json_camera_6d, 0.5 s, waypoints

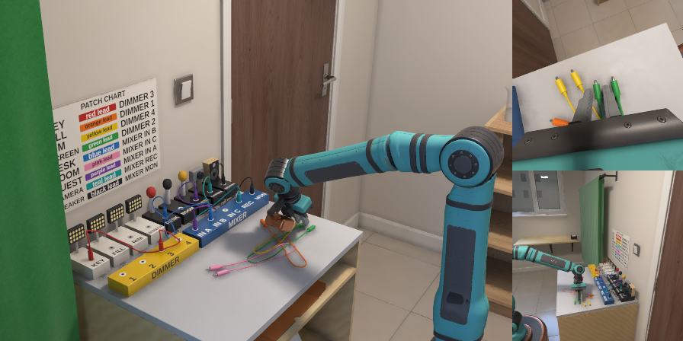R 143 155 1897, 32 63 71, 75 28 -59, 20. Camera 949, 2 -91 -41
{"arm": {"position": [0.143, 0.155, 1.897], "rotation": [0.573, -0.725, 0.383, 0.754, 0.283, -0.592], "gripper": 0.020}}

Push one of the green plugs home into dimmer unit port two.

{"arm": {"position": [0.143, 0.165, 1.901], "rotation": [0.574, -0.723, 0.385, 0.754, 0.283, -0.593], "gripper": 0.020}}
